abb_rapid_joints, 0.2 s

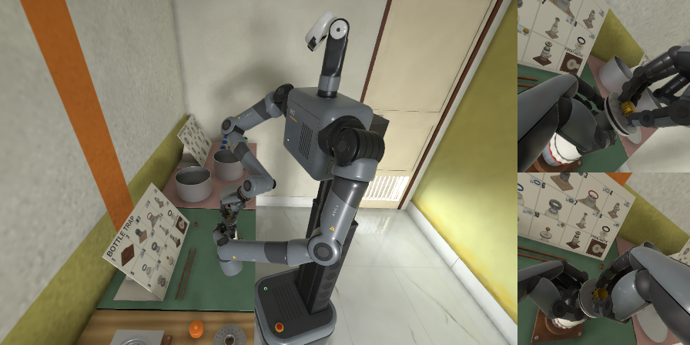R joints 47 38 -100 122 20 -107 149, 367 -77 218, 0 0 -100, 71 -70 0, 14, tips 17 32 123, 25 63 124, 6 62 124, -14 43 56. L joints 12 19 -41 74 109 -54 -9, 369 -75 164, -63 -76 -17, -78 60 20, 13, tips 17 -26 123, 25 -66 125, 6 -45 63, -14 -43 57. Torso joints 878. Base. Camera 501 663 930, -28 -79 -54, -95 30 4
T_ROB_R: MoveAbsJ [47.2,38.5,-99.9,122.1,19.6,-106.6,148.7], vmax, fine, tool0;
T_ROB_R: g_MoveTo 14.2;
T_ROB_R: Set_thumb [16.7,31.5,123.2];
T_ROB_R: Set_index [24.9,62.8,124.4];
T_ROB_R: Set_middle [5.6,61.7,124.2];
T_ROB_R: Set_ring [-13.5,42.6,56.5];
T_ROB_L: MoveAbsJ [12.4,19.2,-41.0,73.6,108.9,-54.2,-9.2], vmax, fine, tool0;
T_ROB_L: g_MoveTo 13.2;
T_ROB_L: Set_thumb [16.9,-25.8,122.7];
T_ROB_L: Set_index [25.3,-66.2,124.7];
T_ROB_L: Set_middle [5.6,-44.9,63.1];
T_ROB_L: Set_ring [-13.6,-43.2,56.5];
Set_torso [877.9];
Set_base [0.0,0.0,0.0];

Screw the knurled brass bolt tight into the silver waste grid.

T_ROB_R: MoveAbsJ [47.7,39.1,-101.0,122.2,18.5,-105.0,147.3], vmax, fine, tool0;
T_ROB_R: g_MoveTo 15.8;
T_ROB_R: Set_thumb [16.7,30.5,123.2];
T_ROB_R: Set_index [24.9,64.4,124.4];
T_ROB_R: Set_middle [5.6,63.3,124.3];
T_ROB_R: Set_ring [-13.3,41.9,57.1];
T_ROB_L: MoveAbsJ [12.5,19.1,-40.9,73.5,109.0,-54.3,-9.2], vmax, fine, tool0;
T_ROB_L: g_MoveTo 0.0;
T_ROB_L: Set_thumb [19.9,-37.4,120.1];
T_ROB_L: Set_index [24.1,-52.6,120.5];
T_ROB_L: Set_middle [5.6,-44.4,63.7];
T_ROB_L: Set_ring [-13.5,-43.3,56.5];
Set_base [0.0,-0.2,0.0];
